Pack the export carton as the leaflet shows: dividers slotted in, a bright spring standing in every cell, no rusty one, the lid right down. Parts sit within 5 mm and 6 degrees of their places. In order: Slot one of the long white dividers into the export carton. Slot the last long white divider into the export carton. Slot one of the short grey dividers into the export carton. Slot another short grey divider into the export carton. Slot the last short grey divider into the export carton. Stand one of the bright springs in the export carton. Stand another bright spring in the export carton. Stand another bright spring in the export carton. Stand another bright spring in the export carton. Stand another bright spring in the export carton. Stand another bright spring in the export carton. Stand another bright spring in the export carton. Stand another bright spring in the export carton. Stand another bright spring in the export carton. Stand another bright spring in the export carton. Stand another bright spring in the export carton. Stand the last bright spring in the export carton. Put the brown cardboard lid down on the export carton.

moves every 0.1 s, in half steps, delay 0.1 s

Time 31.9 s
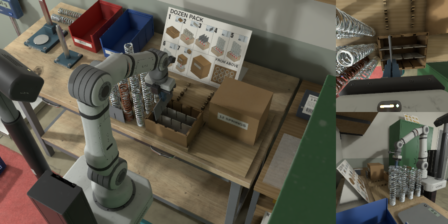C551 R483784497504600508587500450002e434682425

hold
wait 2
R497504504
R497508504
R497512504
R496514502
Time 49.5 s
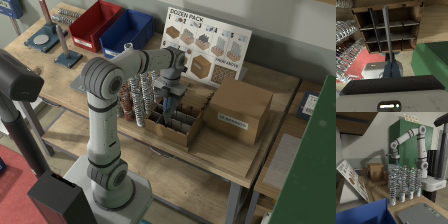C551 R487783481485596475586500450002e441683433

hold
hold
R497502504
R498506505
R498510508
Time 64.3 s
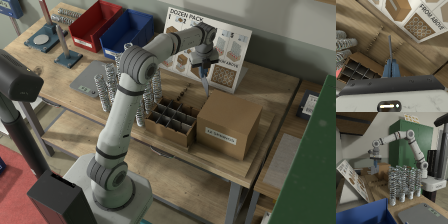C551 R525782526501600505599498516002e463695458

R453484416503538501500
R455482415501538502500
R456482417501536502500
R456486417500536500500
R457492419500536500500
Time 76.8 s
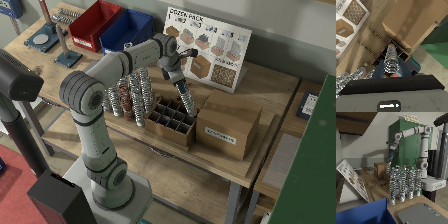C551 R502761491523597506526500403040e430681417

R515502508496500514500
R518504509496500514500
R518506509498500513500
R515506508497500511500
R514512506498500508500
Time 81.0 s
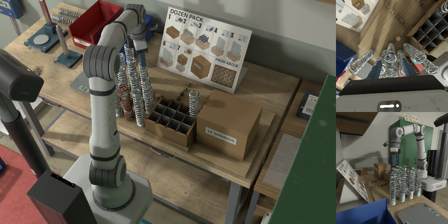C551 R461768540500600500526500403058e438688454

hold
hold
hold
R498518501
R498536501
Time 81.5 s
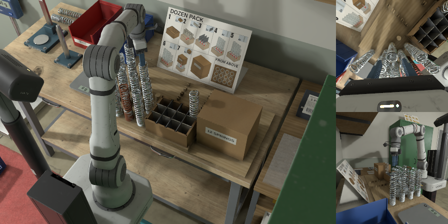C551 R461768540500600500526500403058e438688454

R499550503
R499556503
R498550501
R498536501500500500475
R498520501
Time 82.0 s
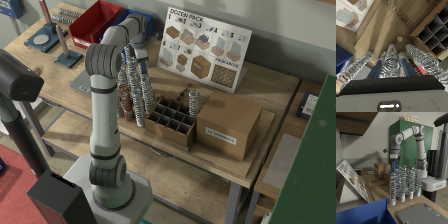C551 R461780540500600500526500403058e438690457

R496510502
R496504502
hold
hold
R498502501500500500492
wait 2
R498484501
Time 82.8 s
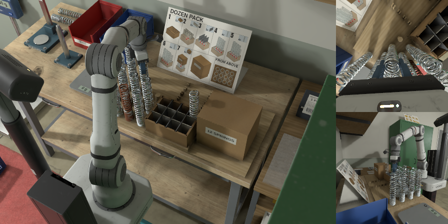C551 R461782540500600500526500403040e439690458

R498462501
R500430500
R505410493
R525410475
R544422454501500497500
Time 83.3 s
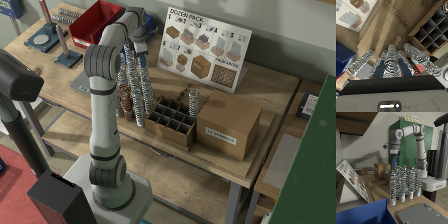C551 R462769540500600500526500403040e438688454

R558442438502500495500
R559462428501500493500
R558482417501500488500
R553498408503500485500
R549504404505500479500
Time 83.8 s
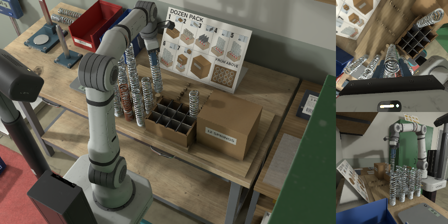C551 R477755522505600501526500404040e437683437

R545504406506500477500
R544506420505500479500
R542508437503502485500
R539508463
R533508485
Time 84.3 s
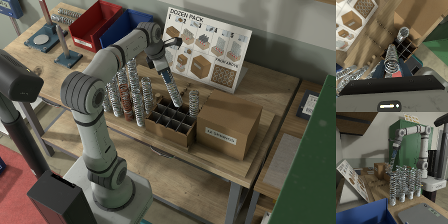C551 R490756499522597506526500403040e430681417

R518508500
hold
hold
hold
R497506504
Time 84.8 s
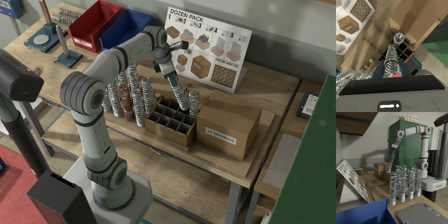C551 R494757497523597506526500403040e430681417

R499512503
R498514501
R496514502
R491512500
R486508499
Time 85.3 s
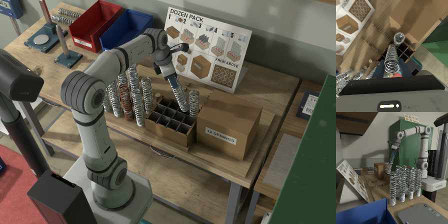C551 R495760497523597506526500403040e430681418

R483504498
R484502499
R495500503499498503500
R507500505498498508500
R515502508496500514500
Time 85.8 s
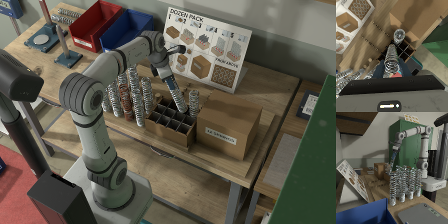C551 R492761496523597506526500404040e430681417

R520504508494502514500
R518506509496500514500
R514508506497500511500
R514512506498500508500
R515520508498500508500
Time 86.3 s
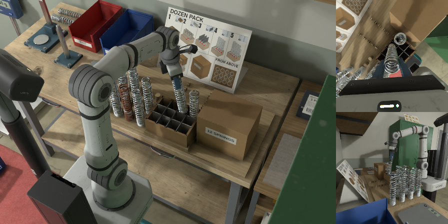C551 R498762498510599503526500403040e435682425

R515528508498500508500
R514536506498500508500
R512544505497500506500
R507550505497500504500
R502548504499500503500
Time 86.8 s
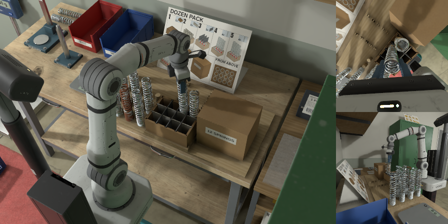C551 R502771499502600501526500404040e441683432

R499542503
R498530501
R499518503500500500510
R496510502500500500507
R496506502
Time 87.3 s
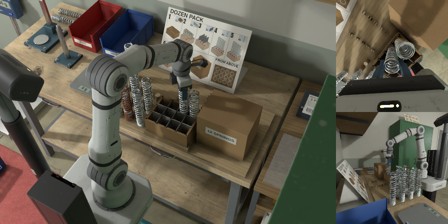C551 R503781499500600500526500404040e445684436

hold
hold
hold
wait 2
R498484501
R496462502
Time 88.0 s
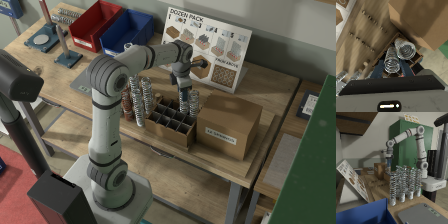C551 R503781499500600500526500404047e445684436

R494436506
R489420513500500500503
R470428534
R449448558
R435474578
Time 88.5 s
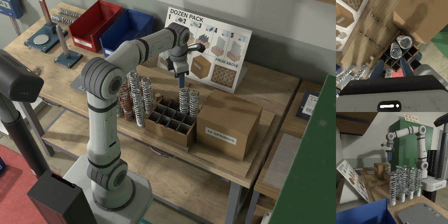C551 R499763504501600501526501404050e441683433

R431492584
R429504585
R429510585500500500503
R429514585
R431516584501500502500
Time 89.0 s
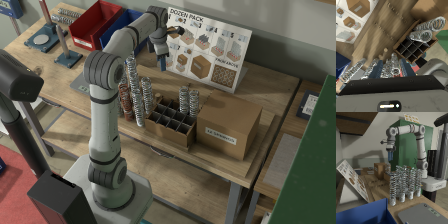C551 R481761526501600500526499404053e441685443

R430516582
R430516582501500502503
R431514584
R431514584
R431514584
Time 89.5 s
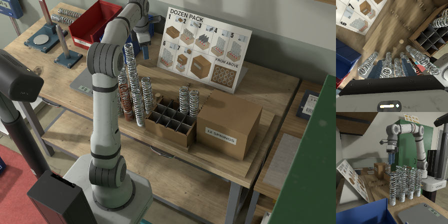C551 R463765548501600500526500404056e439691460

R430514582
R433514578
R439514573500500500503
R453510557
R468508537
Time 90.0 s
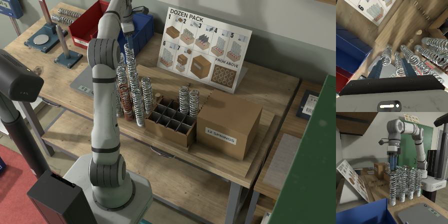C551 R446768569501600499526499404058e435701478

R484504517501500502500
hold
hold
hold
hold
R497518504
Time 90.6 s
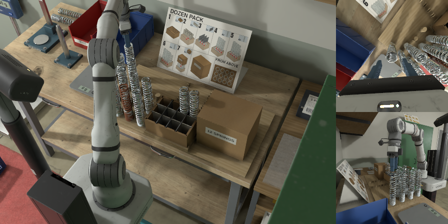C551 R444768572500600500526500404059e434705482

R497534504
R497548504
R496554502
R498548501
R499536503500500500474
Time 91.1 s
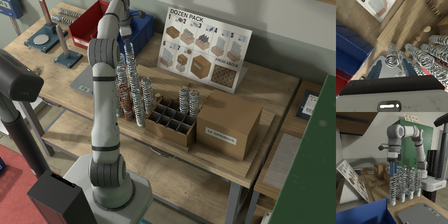C551 R444777572500600500526500404059e434705483

R499520503
R496510502
hold
hold
R499502503
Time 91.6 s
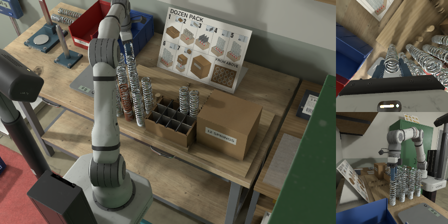C551 R444782572500600500526500404040e434706484

R499502503500500500492
hold
hold
R498486501
R498464501
R498434501
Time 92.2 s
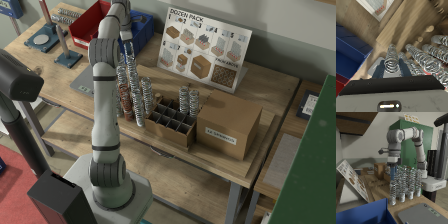C551 R444780572500600500526500404040e434706484

R503416496
R523414483
R547422469
R561436457501500497500
R563454448
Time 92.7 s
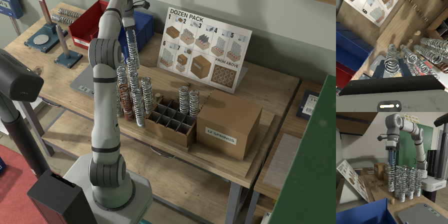C551 R451759567500600500526500404040e436702479

R560476434500500496500
R555492421502500495500
R548498411502500492500
R541498406502500492500
R536500406502500490500
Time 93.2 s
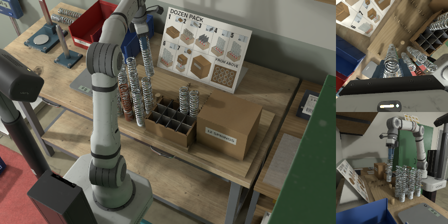C551 R466755547505600502526500404040e439691460

R536500406502500490500
R535500407502502490500
R531502404502502490500
R525502403502500487500
R522502405503500485500
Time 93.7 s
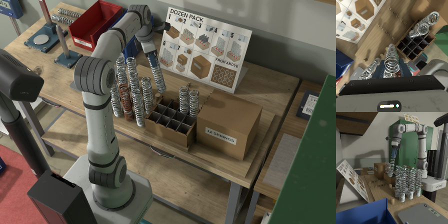C551 R476756520514599504526501403040e436683435

R524504417501500486500
R527506436502500490500
R529508464
R525508487
R515504499499500498500
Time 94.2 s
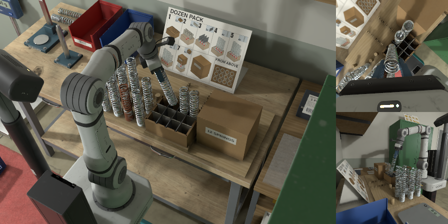C551 R483757503522597507526501404040e430681417

hold
hold
hold
R497508504
R498514505
